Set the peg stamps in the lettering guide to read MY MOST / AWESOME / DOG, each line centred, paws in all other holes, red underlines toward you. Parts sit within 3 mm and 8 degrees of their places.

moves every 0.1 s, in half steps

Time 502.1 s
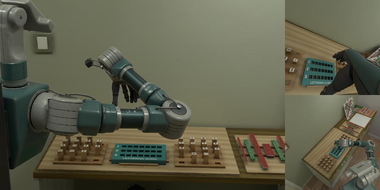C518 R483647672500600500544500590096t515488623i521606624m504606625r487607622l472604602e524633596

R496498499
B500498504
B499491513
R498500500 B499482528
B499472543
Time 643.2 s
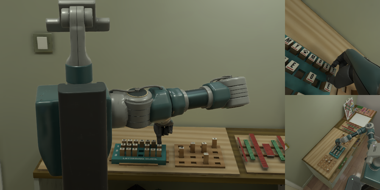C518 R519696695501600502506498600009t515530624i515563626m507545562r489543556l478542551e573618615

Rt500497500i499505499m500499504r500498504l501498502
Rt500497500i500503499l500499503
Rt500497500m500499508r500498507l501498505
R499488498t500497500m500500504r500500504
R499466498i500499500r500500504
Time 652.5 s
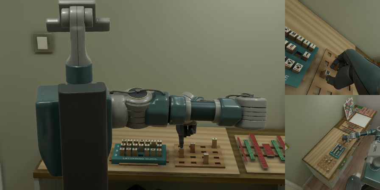C518 R540689678501600501515499599011t515528624i515566626m506543574r490540565l478539559e581623584

R499502498
R498516500
R498530500498500500500t500502501i500496500
R498536500t500504500i501494500
R499530498t500505500i501494500
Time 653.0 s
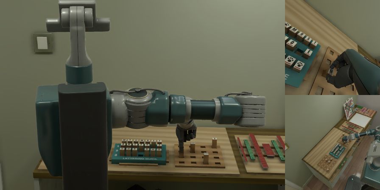C518 R540694678501600500515500599007t515530625i516562626m506543574r490540565l478539559e580623587

R499516498t500505500i501494500
Rt500502499i500496499
R499500498t500507498i501491497m500500498r500500499l501500499
Rt501513496i502486495m501500497r500500497l501500497
Rt501515495i502486495
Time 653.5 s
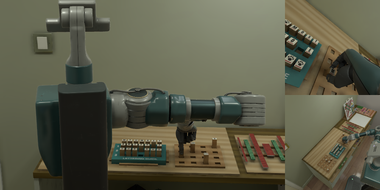C518 R540696678501600500515500599005t515531624i516559626m506543572r490540564l479539557e580622587

R499488498t501516495i502486495m500500497r500500497
R499472498m500500497r500500497l500500498
R494448499t502515496m500500497l500500498
R489428501m500500497r499500497l500501498
R476422504502498500500m500500497r499500497l501501498
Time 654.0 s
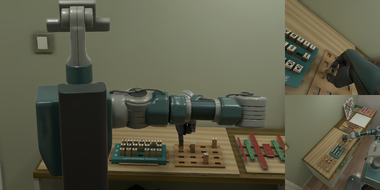C518 R539685678501600500515500599005t515532624i516559626m507544568r490540560l479540554e581623585

R461436509500496500500
R439460513500494500500m500500497r500501498l500501498
R418480521500492500500
R408496522500492500500
R410506520500494500500m500501498r500501499l500501499
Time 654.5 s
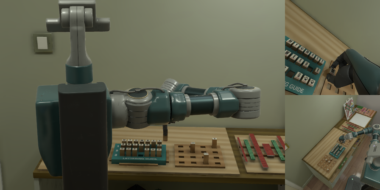C518 R522678683500600500509500600005t515532624i516559626m507544564r490541557l478541552e579619598

R426514514500496500500
R446520509
R468520504502498500500r500501499e488492530
Re493494513
hold
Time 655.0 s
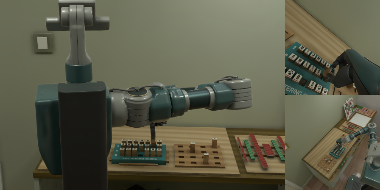C518 R512682685500600501507499600005t515532624i516559626m507545563r490542556l478542551e575617610

hold
hold
hold
R499512496
R499528496498500500500
R499540496
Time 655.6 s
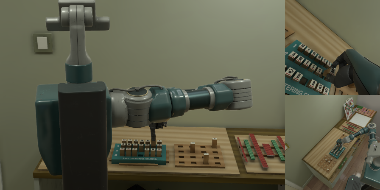C518 R513685685501600500507500600005t515532624i516559626m507545563r490542556l478542551e575617610

R499542498
R499538498
R499532496
R499526496
R499522498
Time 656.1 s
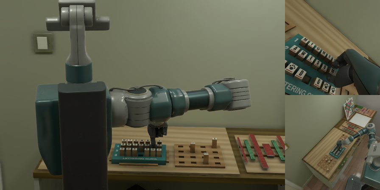C518 R513694685501600500507500600005t515532624i516559626m507545563r490543556l478542551e574619613

R499514498
hold
hold
hold
R498500500t501508498i501493498
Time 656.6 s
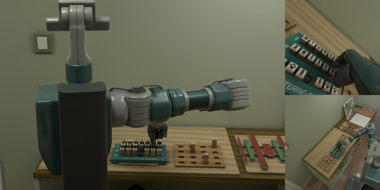C518 R513695685501600500507500600005t515532624i516559626m507545563r490543556l478542551e574619613

R498502500t500499500i500499500
Ri500501500
Rt500499500i500502500
Rt500498500i500502500
Rt500497500i499503500
Rt500496500i499503500
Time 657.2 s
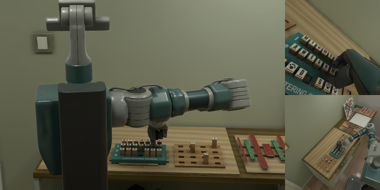C518 R513696685501600500507500600011t515528625i515563626m507545563r490543556l478542551e574619614

Rt500498500i499503500m500500502r500499502l500499501
Ri500502500
R499488498
R499468498m500499501r500500501l500500501
R504450501t500501500m500500502r500500502l500500501
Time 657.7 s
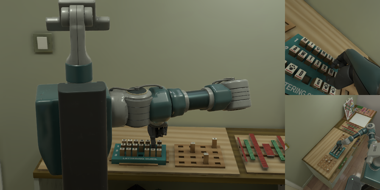C518 R513692685501600500507500600014t515526625i515566626m507544565r490541558l478541553e574619613

R517444504m500501504l500500503
R541452510m500501504r500500502l501498505
R566468515500498500500m500500504r500500502l501499503
R588482520
R607494525m499500502r500500502l500500502
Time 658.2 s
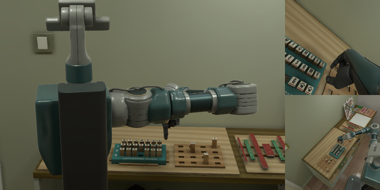C518 R528684689500600500506500600013t515527625i515566626m507544570r490541561l478540557e578618602

R618498530m499500502e513512450
R624500532m500500502r500500502e508512459
R624498532502500500500m500500502r500500502e504510470
R624496532e501504482
R617500528m500500501r500500502l501499501e500500494
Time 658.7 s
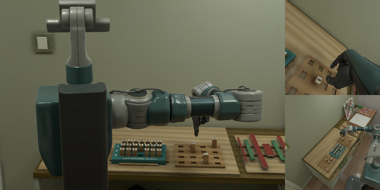C518 R559684697499600500506500600013t515527625i515566626m506544573r490541564l478540559e580621594

R603506524m500499501e497498505
R584516519r500499501e497498514
R560524515r500499501
R535524507m500500501
R514514502
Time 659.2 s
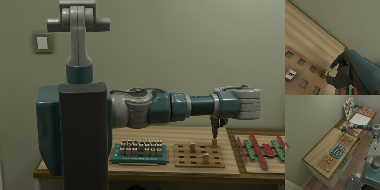C518 R576689701499600500506500600012t515527625i515566626m506543574r490540566l479539560e579620596

hold
hold
hold
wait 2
R497498495
hold
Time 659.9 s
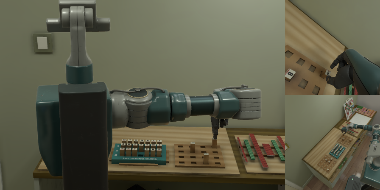C518 R576689701500600500506500600012t515527625i515566626m506544574r490540566l479539560e579620596

hold
hold
R499514498500498500500
R498530500t500504500i500495500
R499536498500498498500t500506500i500493500
R497526497i501493500
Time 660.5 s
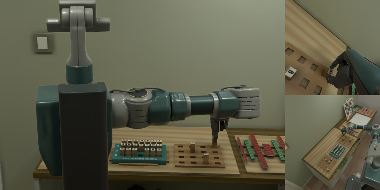C518 R576694701500600500505500600008t515530625i515562626m506544574r490540566l479539560e579620598

R497514495t500505500i501492500
Rt500505498i501493497m500500499
Rt501510496i502488495m500500497r500500497l500500498
R499500498t502515494i503484493l501500497
Rt502516495i503486495m500500497
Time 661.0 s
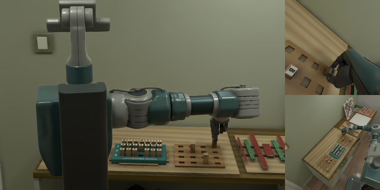C518 R576696701500600501505499600005t515531624i516559625m506544572r491540564l479539558e579620598

R499488498i502486495m500500497r500500497l501501497
R497470497t502515496m500500497
R495446497500506500500m500500497r500500497l500500498
R490426498500518500500m500500497r499500497l500500498
R481424493500536500500
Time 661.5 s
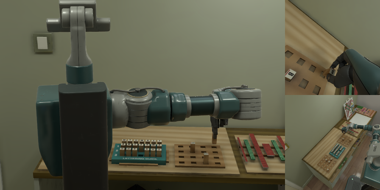C518 R575687701500600500510500600005t515532624i516559625m507544568r490540560l479539554e579620596

R468438488500552500500m500500497r500501497l500501498
R455460482500568500500
R441480479500578500500m500500497l500501498
R430494476500586500500
R422500474500588500500m500501498r499501499l500501499
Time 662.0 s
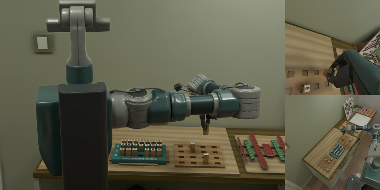C518 R564678696500600501563499578005t515532624i516559625m507544564r491541557l479541552e578619599

R418500473498590500500
R417500471498590500500
R417502469498592500500r500502499
R417502469498592501500
R417502469498592501500
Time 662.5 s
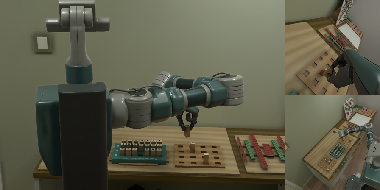C518 R545678690501600501599499511006t515532624i516559625m507545563r490543556l478542551e569617622

R415502468498590501500
R416502466498590501500
R416500466498590501500
R417500469498592501500e433414561
R417498469498592501500e443424547
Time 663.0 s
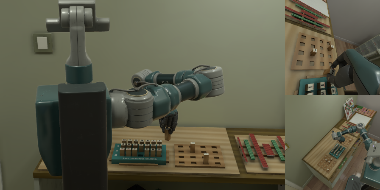C518 R525678683501600500580499440006t515532624i516559625m507545563r490543556l478542551e555612640

R417496469500596502500e459464533
R416500466497596503500e479506519
R421502472499588504500e489512512
R428506473499578504500e494510507
R439514478499564504500
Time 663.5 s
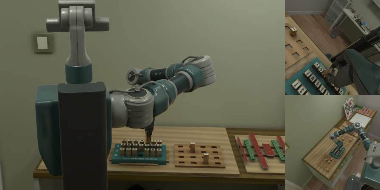C518 R506678676501600500517500401006t515532624i516559625m507545563r490543556l478542551e549608645

R455520482499548504500
R472522489500530502500
R487512495500514502500
R495504497
hold
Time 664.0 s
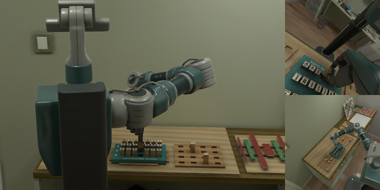C518 R500682674500600499493499400006t515532624i516559625m507545563r490543556l478542551e550610645

hold
R499512498506502501500
R499526498510502502500
R499540496508502502500
R499542498
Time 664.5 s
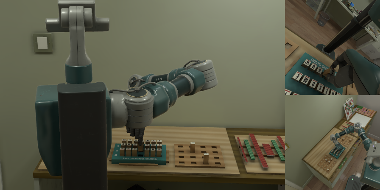C518 R500686674498600504492503400006t515532624i516559625m507545563r490543556l478542551e551612644

R499538498
R499530498
R499526498t503515495
R499522498
R499514498
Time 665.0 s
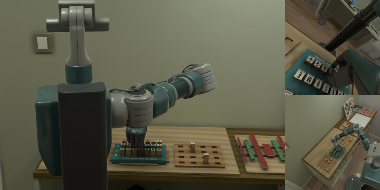C518 R500695674498600504492503400005t516532624i516559625m507545563r490543556l478542551e550615645

hold
hold
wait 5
R499500498t501508498i501493498
R499502498t500501500i500499500
Rt500499500i500501500
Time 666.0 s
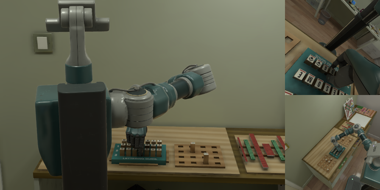C518 R500696674498600504492504400007t516531624i516560626m507545563r490543556l478542551e550616645

Rt500498500i500501500
Rt500498500i500502500
Rt500498500i499503500
Rt500498500
Rt500499500i500503500m500500502r500499502l500499502
Rm500500504r500498506l501497503
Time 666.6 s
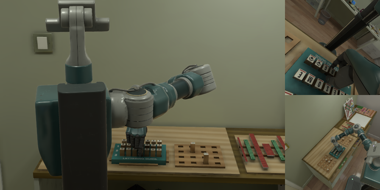C518 R500696674498600504492503400012t515527624i515564626m507545563r490543556l478541551e550616645

R499488498m500499505r500498504l501498505
R499466498m500499507r500497504l500499503
R496440501t500497500i500504500r500498504l500500502e503470495
R488422505t500491500i500510500m499501503l500500502e501466496
R474414512t500486500i500514500m499500502e488464505
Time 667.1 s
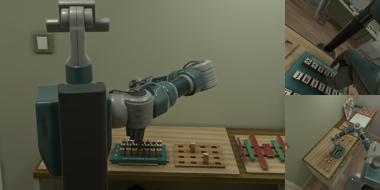C518 R499686675498600504492504400018t515524624i515569626m507544571r490539563l478539556e551611644

R460416521m500500502r500500502l501500502
R447424530
R440434534m500500502r500501501l500500502
R440444534r500501501
R445456531l500500501
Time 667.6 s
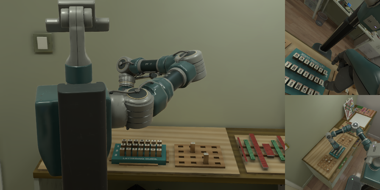C518 R487668682498600503492503400034t515513624i515580626m506544574r490540566l478539559e541604650

R452466525
R465476518
R477484509
R489492503
hold
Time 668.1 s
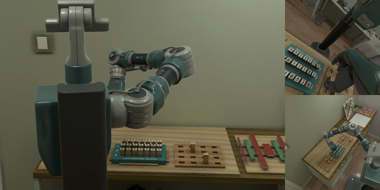C518 R479662687498600503492503400034t515513624i515580626m506544574r490540566l479539559e533602654

hold
hold
hold
hold
hold
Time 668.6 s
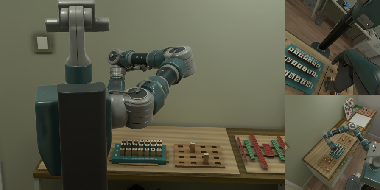C518 R479662687498600504492503400034t515513624i515580626m506544574r490540566l479539559e533602654

hold
hold
hold
hold
hold
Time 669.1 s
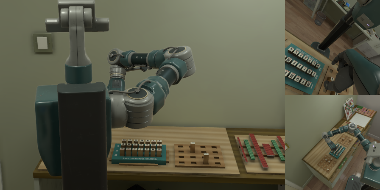C518 R479662687498600504492503400034t515513624i515580626m506544574r490540566l479539559e533602654

done
